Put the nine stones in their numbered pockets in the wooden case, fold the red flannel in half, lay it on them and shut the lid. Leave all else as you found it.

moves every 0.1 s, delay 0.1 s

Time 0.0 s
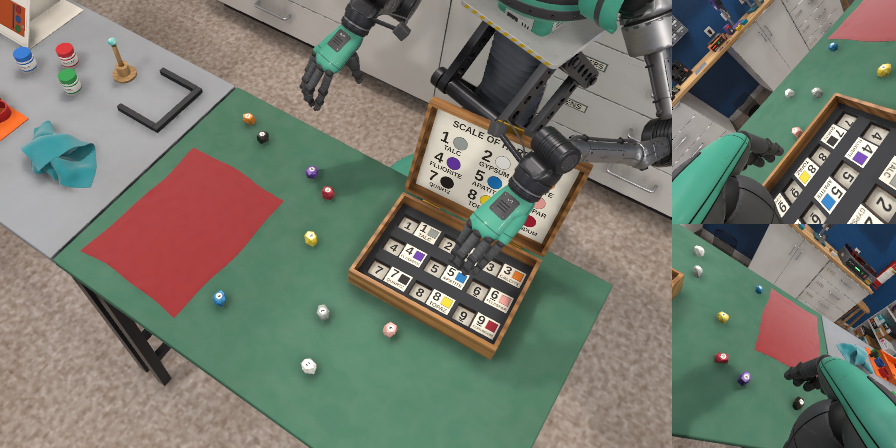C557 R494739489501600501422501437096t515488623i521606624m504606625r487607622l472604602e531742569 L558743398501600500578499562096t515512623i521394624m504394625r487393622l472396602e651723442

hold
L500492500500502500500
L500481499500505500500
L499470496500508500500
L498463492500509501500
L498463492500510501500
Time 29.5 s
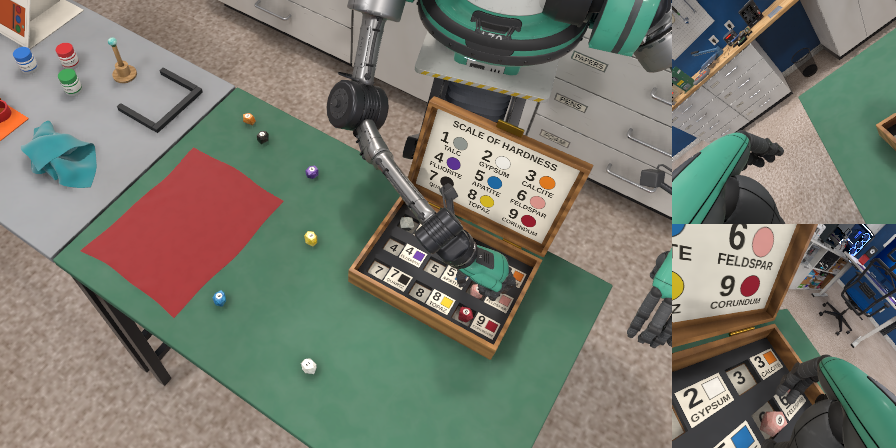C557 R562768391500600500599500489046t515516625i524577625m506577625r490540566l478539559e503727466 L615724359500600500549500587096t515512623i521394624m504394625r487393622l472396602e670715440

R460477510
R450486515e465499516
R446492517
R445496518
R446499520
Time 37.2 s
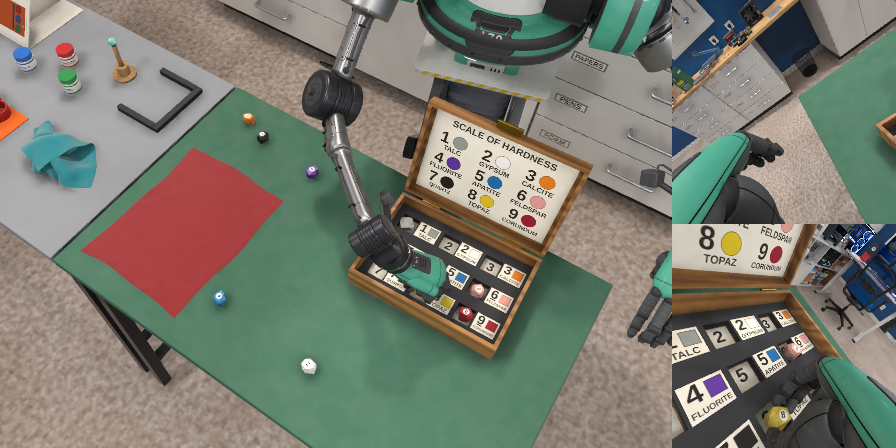C557 R534772390499600500599501490021t515528624i524563625m505564625r490543556l478541551e491725470 L615724359500600500549500587096t515512623i521394624m504394625r487393622l472396602e670715440

Rt500498500i500502500m500502500
Rt500497500i500503500m500502500
Rt500493500i500508500m500506500r500499501l500499501
Rt500487500i500516500m500511500r500500503l501498503
Rt500486500i500518500r500499504l501498505
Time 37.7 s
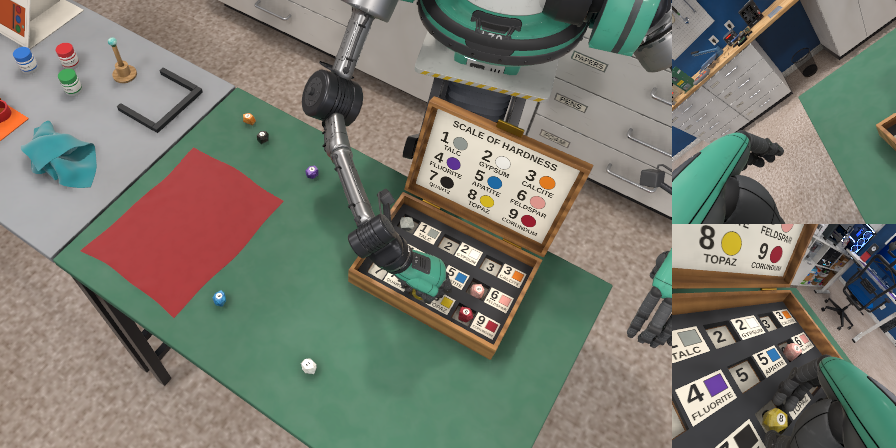C557 R534772390499600500599501490031t515523624i524567625m505569625r490543557l478541552e491725470 L615724359500600500549500587096t515512623i521394624m504394625r487393622l472396602e670715440

Rt500494500i500515499m501506500r500497505
Rt500501500r500498505
Ri500501500r500499505l500500502
Ri500495501
R500499501t500502500i500498501l500500503
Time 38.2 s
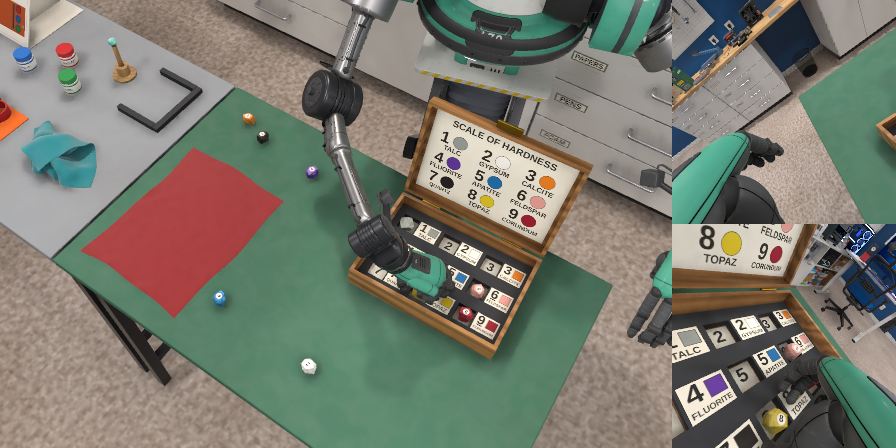C557 R534772390500600500599500490050t515516624i524584625m506577625r490540564l479539557e491725470 L615724359500600500549500587096t515512623i521394624m504394625r487393622l472396602e670715440

R500497501t500507500i500497501m500497500l500500501
R500493500t501513499i500495500m500494499r500500497l500501498
R499488499500501500500t501514498i499493500m500494499l501501497
R496481499499504500500t499494501i500498500m500504501r500500501l501500502
R490477497498508500500t499489501r500500502l501499503
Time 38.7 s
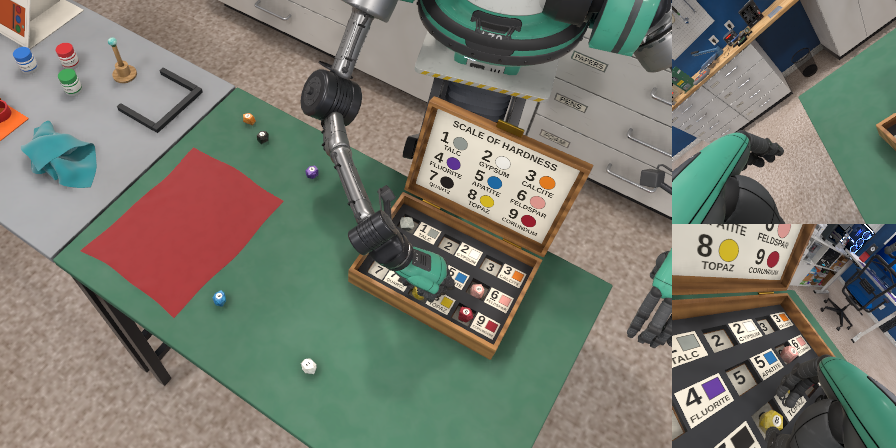C557 R534769390500600500599500489030t516529623i523576625m506572624r490540563l479540556e491725470 L615724359500600500549500587096t515512623i521394624m504394625r487393622l472396602e670715440

R481479493497513500500r500500502l500500502
R472485488497516500500m500501500r500500501l500500501
R467492485497518500500
R466497482497518501500
R467502481496519502500
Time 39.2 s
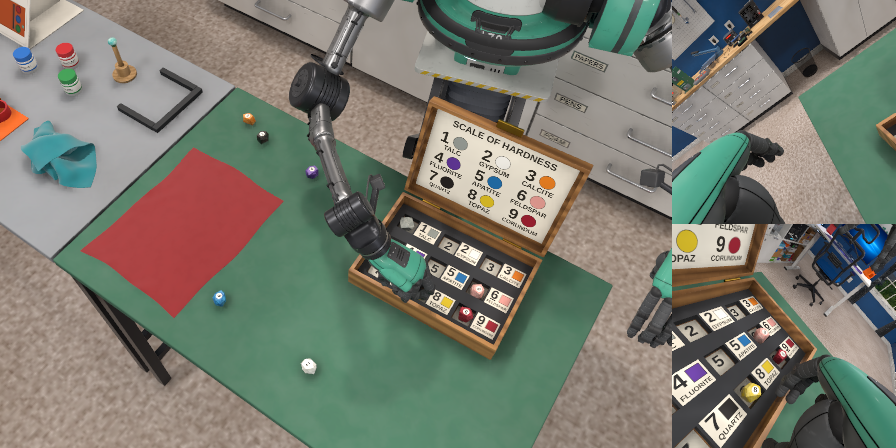C557 R522761385499600495593500464045t515517624i524577626m506577626r490540566l479539560e485724473 L615724359500600500549500587096t515512623i521394624m504394625r487393622l472396602e670715440

R467503479496519502500
R467505479496518502500
R468505478497518502500
R468505477497518502500
R468505477496518503500
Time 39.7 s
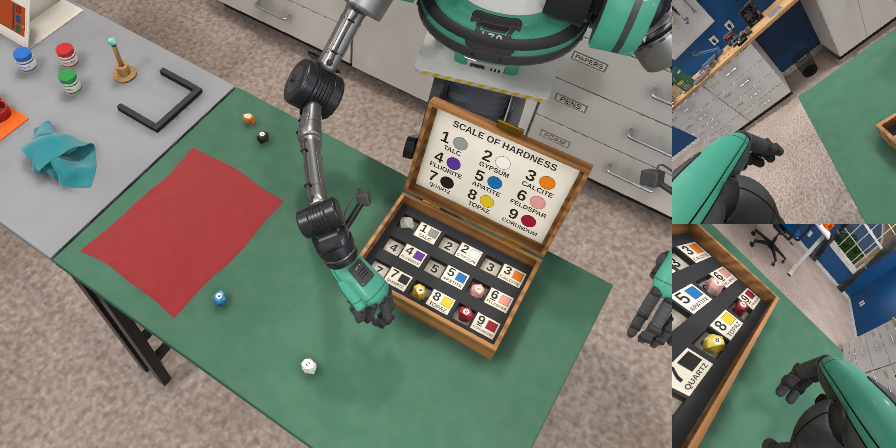C557 R505763374493599492577500436045t515517624i524577626m506577626r490540566l479539560e482723474 L615724359500600500549500587096t515512623i521394624m504394625r487393622l472396602e670715440

R468506477496518503500
R468505477497519503500
R467503477497519503500
R467503478497518504500
R471503481498515503500
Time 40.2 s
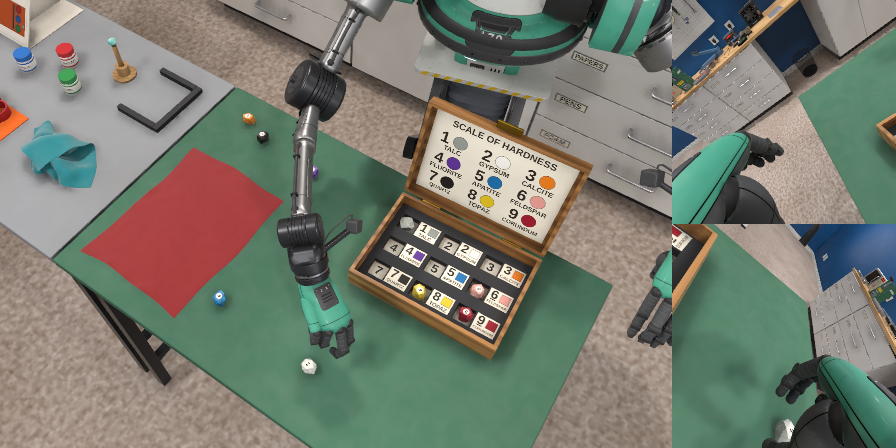C557 R488766363486599490553499415045t515517624i524577626m506577626r490540566l479539560e483720470 L615724359500600500549500587096t515512623i521394624m504394625r487393622l472396602e670715440

R477502485498512503500
R487501492499507502500
R496500497
hold
hold
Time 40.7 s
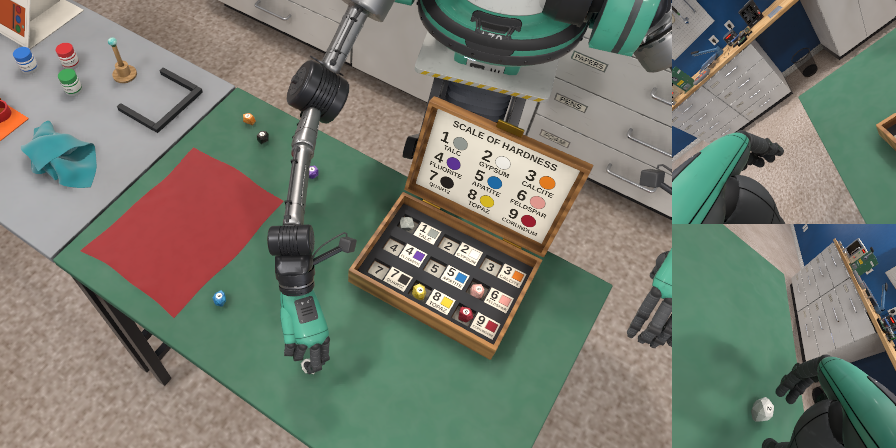C557 R480767358481598491540500408045t515517624i524577626m506577626r490540566l479539560e485717466 L615724359500600500549500587096t515512623i521394624m504394625r487393622l472396602e670715440

hold
R501510493t500505500i500495500m500495500
R503519488i500497500m500497500l500500499
R504522488t500502500l500500499
R502519493500501501500t500502500i500498500m500498500l501500500
R501513497t500507499i500495499m500495499r500500498l500500499
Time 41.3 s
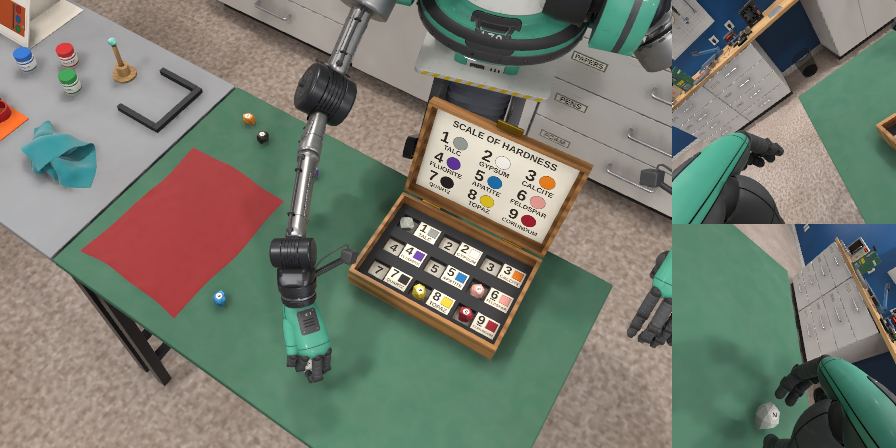C557 R481773354481598492540500409038t515521624i524574626m506574626r490540566l479539559e489714462 L615724359500600500549500587096t515512623i521394624m504394625r487393622l472396602e670715440

R500508500t500501500i500498500m500499500r499500500l500500501
Rr500500501
R500501500m500501500r500500501l500500501
hold
hold
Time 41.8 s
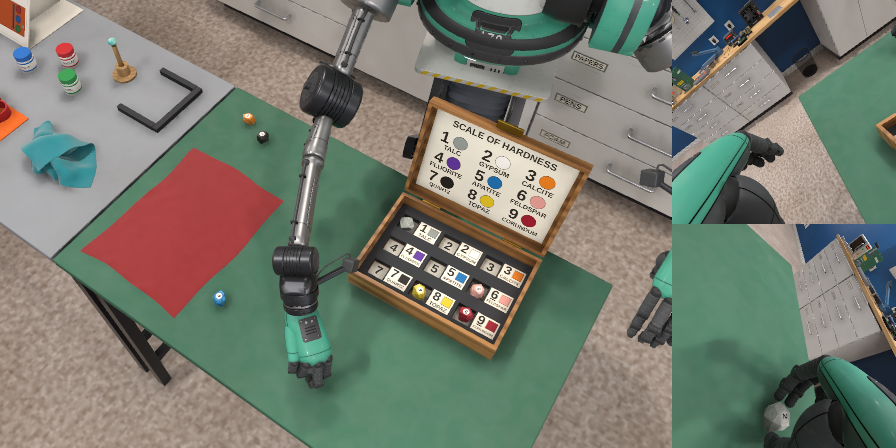C557 R481777354481598492540500408035t515522624i524572626m506572625r490540566l479539560e491713460 L615724359500600500549500587096t515512623i521394624m504394625r487393622l472396602e670715440

hold
Rt500505500i500494500m500495500
hold
Rt500505500i500494500m500495500
Rt500504500i500499500m500495500
Rt500499500m500495500
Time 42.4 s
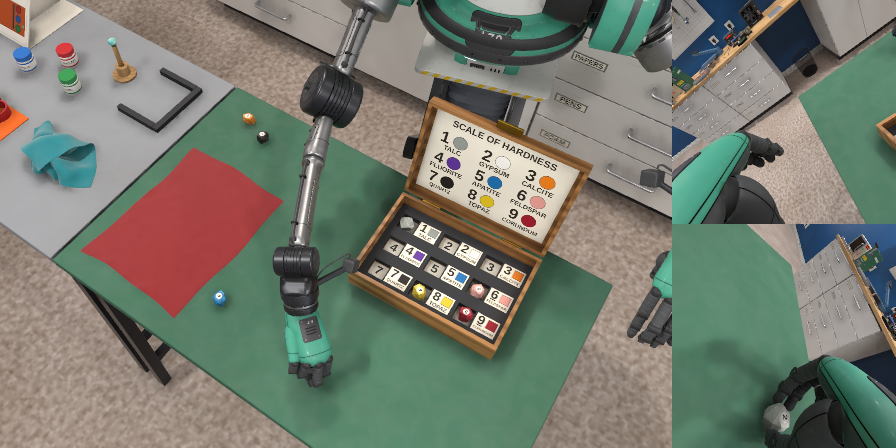C557 R481777354480598492540500408026t515526624i524567626m506567625r490540566l478539560e491713460 L615724359500600500549500587096t515512623i521394624m504394625r487393622l472396602e670715440

Rm500495500
Rm500495500
Rm500495500
Rt501507499i500496499m500499499
Rt501511498i499495499m500499499r500500497l501500497
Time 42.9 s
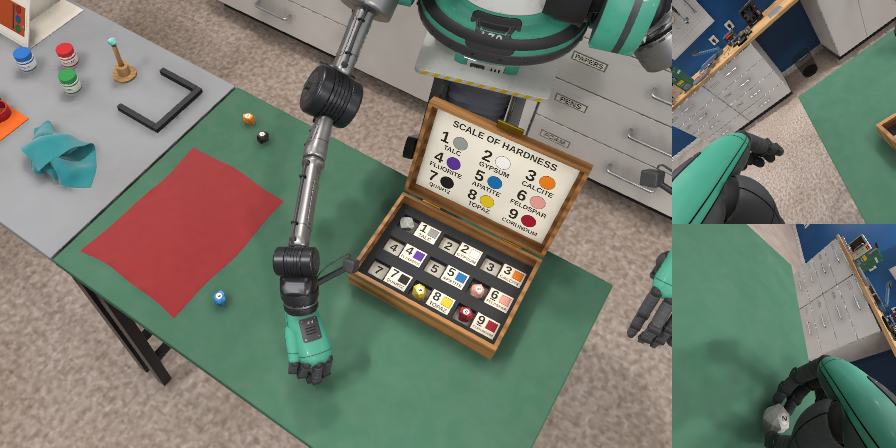C557 R481777354480598492540500408024t515524625i524567626m506560626r490540566l478539560e491713460 L615724359500600500549500587096t515512623i521394624m504394625r487393622l472396602e670715440

R502495502500499500500t501509498
R505487505500498499500t501508498m500497498r500500497
R511479511500495499500t501508498i499495499m500496498r500500497l501500497
R518474518501490498500t500507499i500496499m499495498r500500497
R527475527502486498500t500507498i500496499r500500497l500501498
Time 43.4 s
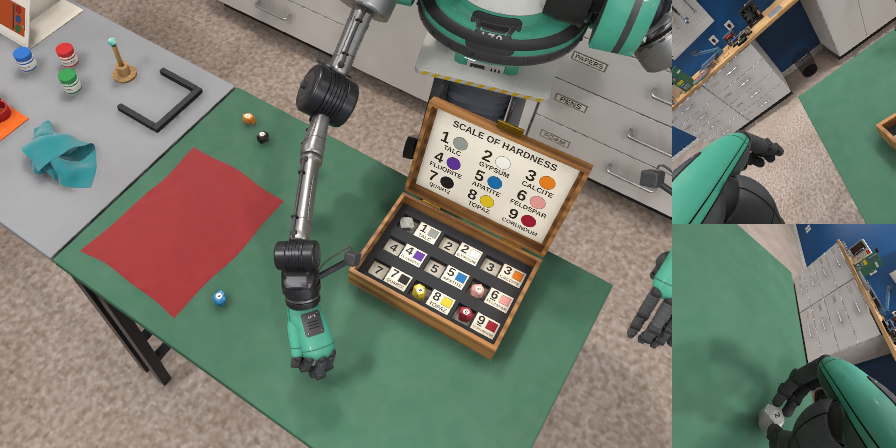C557 R483772355481598491543500409013t516533623i523562625m506559624r490540562l479539556e488716463 L615724359500600500549500587096t515512623i521394624m504394625r487393622l472396602e670715440

R534477532502484497500t500508498i500496499m500497499r500500497l500500498e483514524
R538482536502483497500t499497502i501499501m501499502r500500506l500500505
R539485538503482497500t499495503i501499501
R538488536504483497500t499497503i500498501m500498502
R525493523503489498500t500503501i500496500m500496500
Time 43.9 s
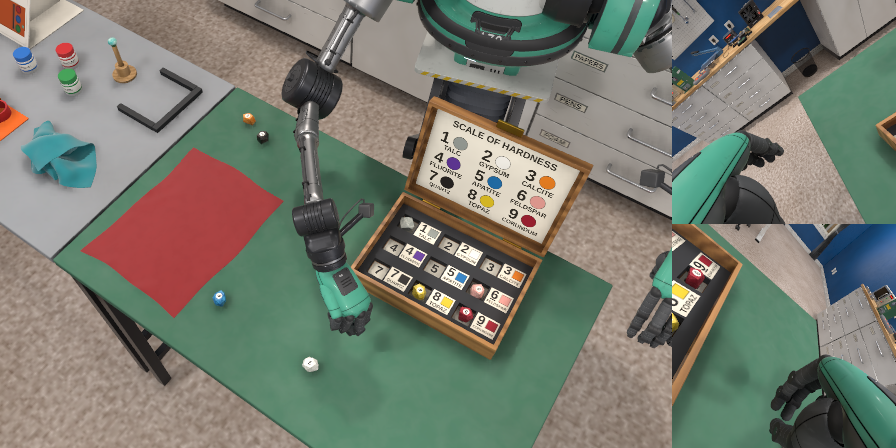C557 R500761371488599489565500424006t515535624i524558625m507555625r490540565l479539558e481723475 L615724359500600500549500587096t515512623i521394624m504394625r487393622l472396602e670716440

Rt500505500i500495500m500496500
Rt500506500i500495500m500497500
Rt500505500i500496500
R496498498500502500500t500501500i500501500m500501500
R488495492499505501500t500492500i501510501m500510500
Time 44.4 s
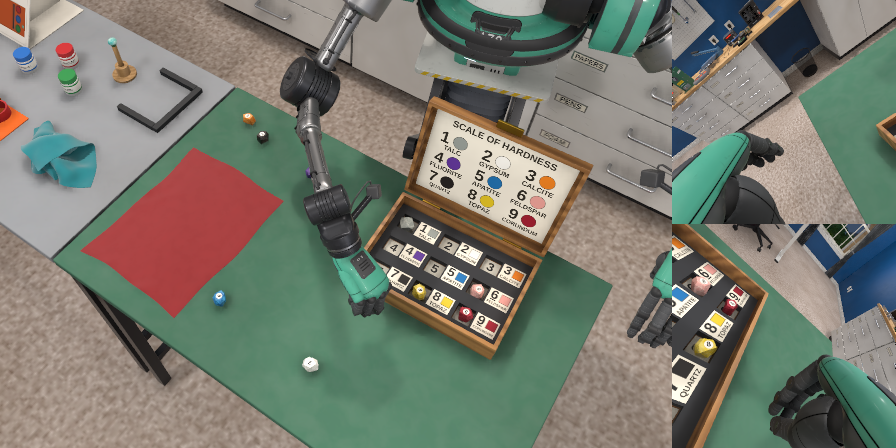C557 R506760377490599490572500431000t515540625i524552626m507551626r490540566l479539559e480724477 L615724359500600500549500587096t515512623i521394624m504394625r487393622l472396602e670716440

R478496484498510502500t500481500i501516501m500516500
R469504477498514502500t500478500i500517500m500518500
R463513473498516502500t500484499i499516499m500517500
R461516471498517502500
R463515472498516502500
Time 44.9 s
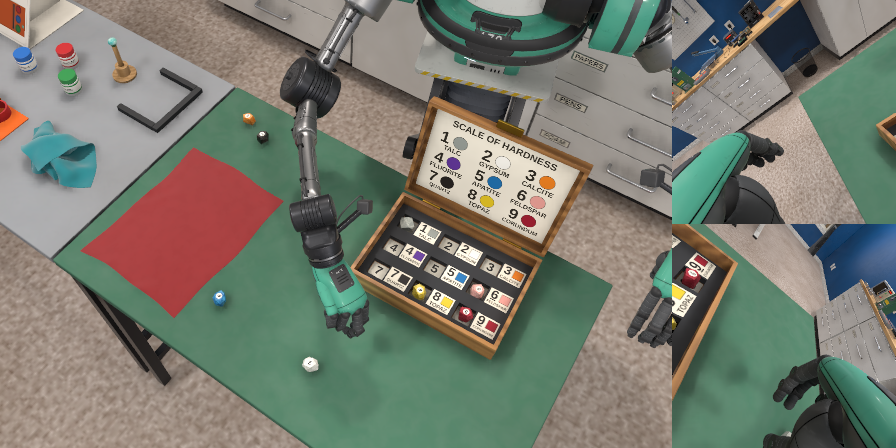C557 R494761368486599490558500419038t515519625i524572626m507572626r490540566l479539559e481722474 L615724359500600500549500587096t515512623i521394624m504394625r487393622l472396602e670716440

R469512477498514502500t500499500
R477508484498510502500
R488503491499506502500
hold
R500500500
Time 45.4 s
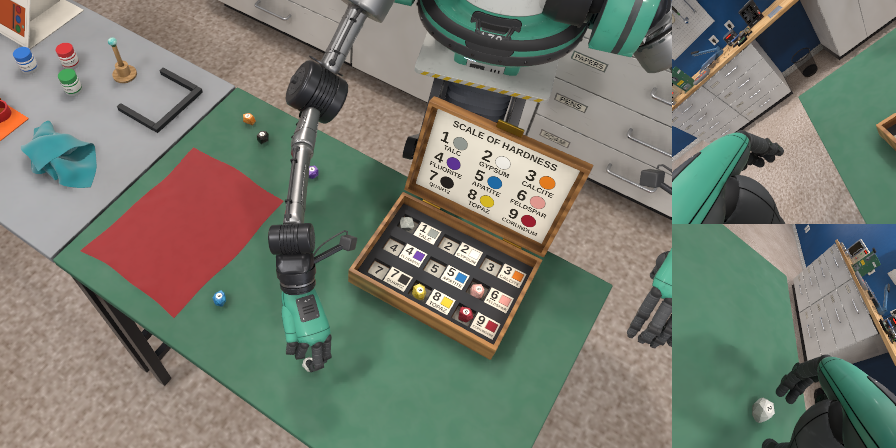C557 R480767358482598492540500409046t515516624i524577625m507577626r490540566l479539559e484717466 L615724359500600500549500587096t515512623i521394624m504394625r487393622l472396602e670716440

hold
R501501500t500502500i500499500m500498500
R502508495t500505500i500495500m500495500
R504518490499499500500t500505500m500495500
R505523490t500502500i500499500m500499500
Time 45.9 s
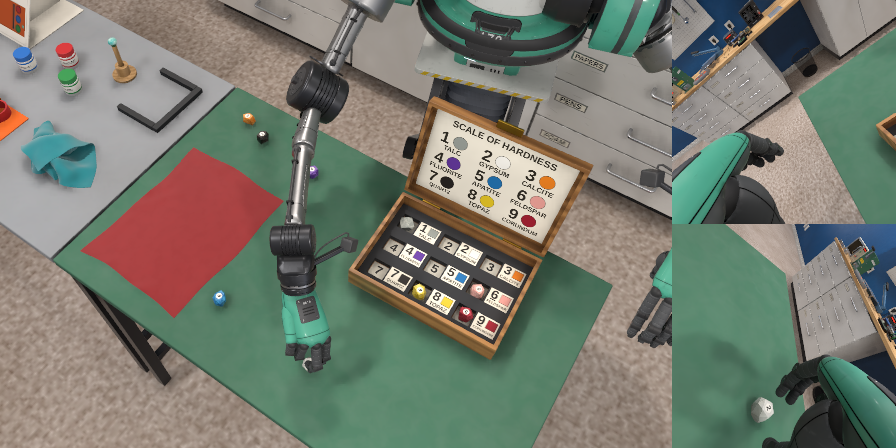C557 R480768358481598492540500408042t515518624i524575625m507575626r490540566l479539559e485717466 L615724359500600500549500587096t515512623i521394624m504394625r487393622l472396602e670716440

R503522493t501507499i500498500m500497499r500501498l500500499
R501516497t500499500i500499500m500499500r500501500l500499500
R500510500t500504499i500497499m500496499r500500499l500500499
Rt500498500i500499500m500501500r500500501l500500501
Ri500501500m500501500
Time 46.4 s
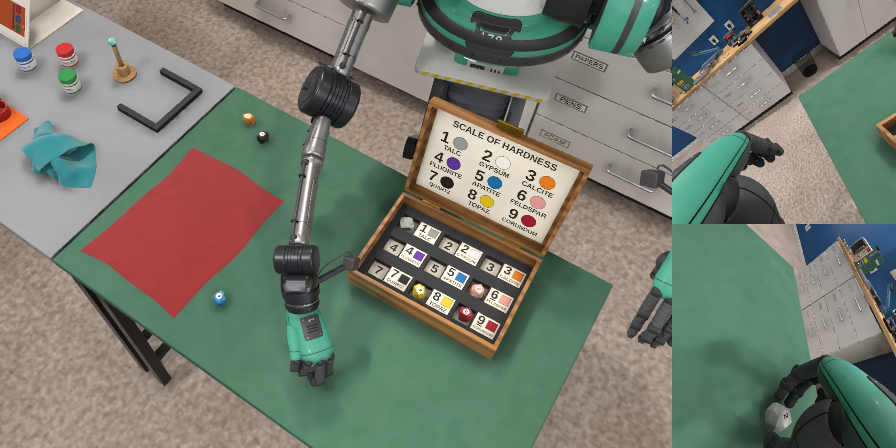C557 R482777355481598491541500409033t515523624i524571625m507571625r490541566l479539559e490715461 L615724359500600500549500587096t515512623i521394624m504394625r487393622l472396602e670716440

Rt500498501
R500500500
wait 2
Rt500505500i500497500m500496500
Rt500506500i500496500
Rt500506500i500496500m500495500
